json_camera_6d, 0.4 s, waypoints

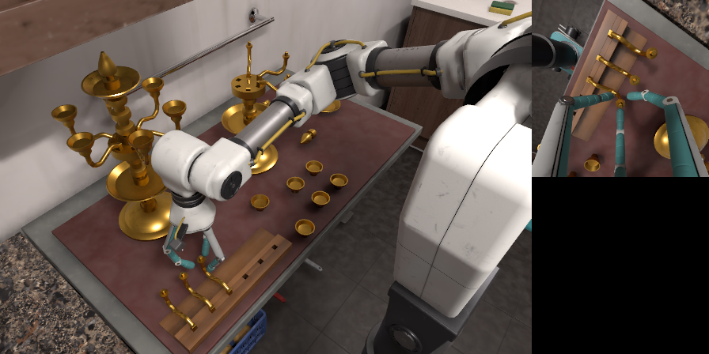R -135 178 840, -1 71 71, -76 -46 45, 30, tips 0 -22 199, 19 11 199, -19 11 199. Base. Camera 791, 1 -71 -70
{"arm": {"position": [-0.135, 0.178, 0.840], "rotation": [-0.646, 0.534, -0.545, -0.763, -0.460, 0.454], "gripper": 0.030, "thumb": [0.000, -0.022, 0.199], "index": [0.019, 0.011, 0.199], "middle": [-0.019, 0.011, 0.199]}, "base": [0.000, 0.000, 0.000]}

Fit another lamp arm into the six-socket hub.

{"arm": {"position": [-0.135, 0.178, 0.839], "rotation": [-0.646, 0.534, -0.545, -0.763, -0.460, 0.454], "gripper": 0.016, "thumb": [0.000, -0.012, 0.198], "index": [0.009, 0.006, 0.198], "middle": [-0.010, 0.006, 0.197]}, "base": [0.000, 0.000, 0.000]}
